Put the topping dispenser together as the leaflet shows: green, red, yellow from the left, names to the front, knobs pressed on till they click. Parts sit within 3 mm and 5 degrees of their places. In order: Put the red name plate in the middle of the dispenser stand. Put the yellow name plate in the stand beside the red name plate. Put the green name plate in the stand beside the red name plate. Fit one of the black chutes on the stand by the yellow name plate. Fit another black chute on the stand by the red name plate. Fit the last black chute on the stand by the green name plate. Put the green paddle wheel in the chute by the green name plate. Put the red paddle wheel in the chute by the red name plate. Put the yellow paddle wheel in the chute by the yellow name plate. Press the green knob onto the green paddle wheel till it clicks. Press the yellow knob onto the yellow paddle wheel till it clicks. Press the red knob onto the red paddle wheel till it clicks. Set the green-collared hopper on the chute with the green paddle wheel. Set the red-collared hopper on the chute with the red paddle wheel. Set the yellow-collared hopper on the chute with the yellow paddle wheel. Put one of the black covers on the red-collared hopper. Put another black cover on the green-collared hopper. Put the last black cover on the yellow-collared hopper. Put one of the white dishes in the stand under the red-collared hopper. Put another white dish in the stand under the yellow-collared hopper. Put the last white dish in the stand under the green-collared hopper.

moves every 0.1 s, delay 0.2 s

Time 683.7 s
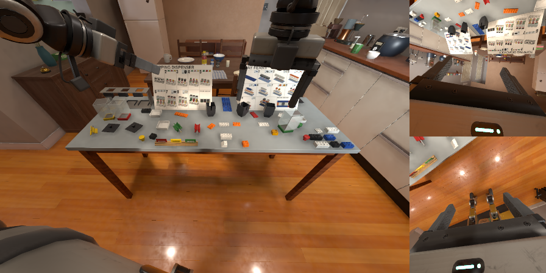C545 R536544325500600500596500472110e588501277 L459529355550548573421490561110e378513269 E516545

L524448495542516498500e499527509
L525450485543516499500e501526512
L526455475544517501500e503525513
L527462466545518503500
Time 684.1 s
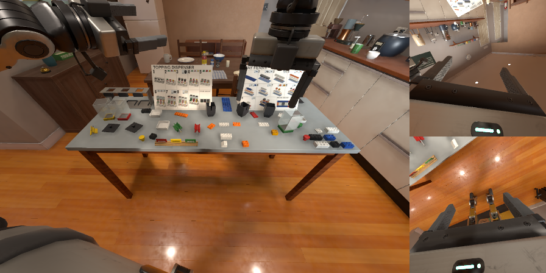C545 R536544325500600500596500472110e588501277 L469507356569498572435454561110e376524271 E516545

L528470458545518504500
L530480450545519506500
L530493446545519508500
L529506444545519510500
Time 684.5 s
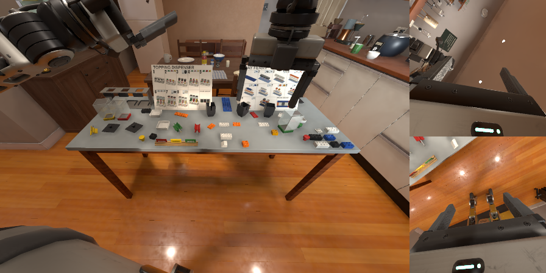C545 R536544325500600500596500472110e588501277 L479493342584466542450422537110e378534277 E516545

L526518445544520512500e514506523
L523529450543520513500e514501523
L519539456543520515500e514501523
L514547464541519517500e515498522
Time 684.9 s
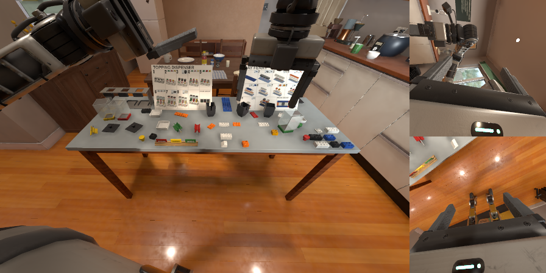C545 R536544325500600500596500472110e588501277 L493497315594471485468407482110e383539287 E516545

L509553473539519518500e517494522
L503555483538518519500e516491520
L498555493536517521500e516489519
L492553502534516523500e516488518
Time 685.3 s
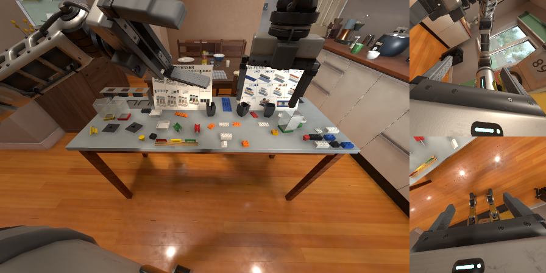C545 R536544325500600500596500472110e588501277 L498518301587514452477426437110e390538296 E516545

L488548510531515523500e516487517
L484542518528513523500e516485514
L481534522526511523500e514484512
L479527525524509522500e513485510
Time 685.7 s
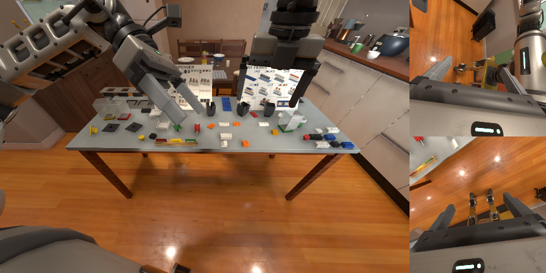C545 R536543325500600500596500472110e588501277 L494539303562564454478457412110e397533304 E516545

L479520526522508521500e513485509
L479513526519507520500e513485508
L480508524516505518500e511486506
L482504522514503516500e508487504
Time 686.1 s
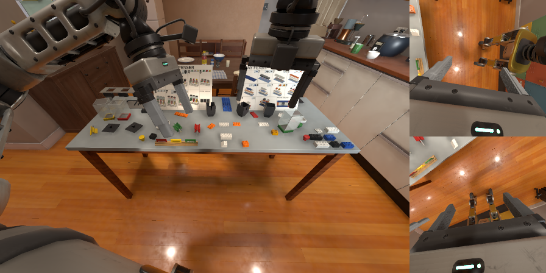C545 R536544325500600500596500472110e588501276 L485551314531592475475482405110e403527309 E516545

L484500519512502514500
L487498515510502512500
L490498512508501509500
L493498508505501506500
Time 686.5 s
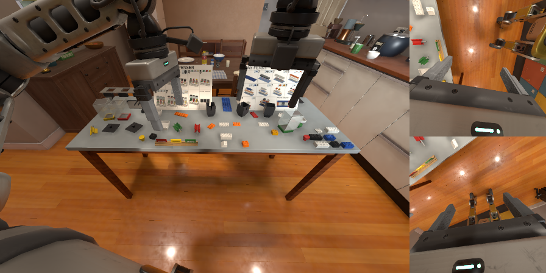C545 R536544325500600500596500472110e588501277 L478552323508599493473496404110e407521311 E516545

L496499504502500503500
L499500502501500501500
L500500500
hold
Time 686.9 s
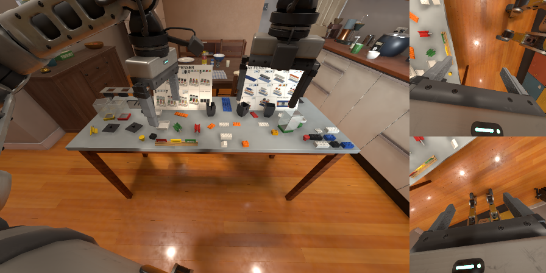C545 R536544325500600500596500472110e588501277 L475551326500600500473500404110e408519311 E516545

hold
R503502496
R507504490
R514508482 L500500500
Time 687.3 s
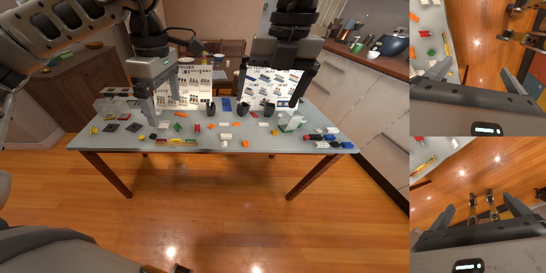C545 R536544325500600500596500472110e588501277 L475551326500600500472500404110e408519311 E516545

R520512474
R525516467
R528518462
R529520461
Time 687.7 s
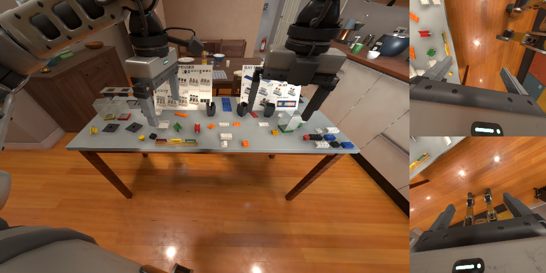C545 R542547317500600500596500472110e597503272 L475551326500600500472500404110e408519311 E516545

R529522461
R528523462e529512464
R527524463
R527525464
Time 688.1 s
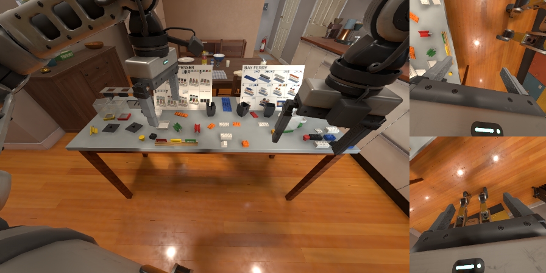C545 R555557298500600501596500472110e612509258 L475551326500600500472500404110e408519311 E516545

R527527464
R527528464
R526528465
R523526469
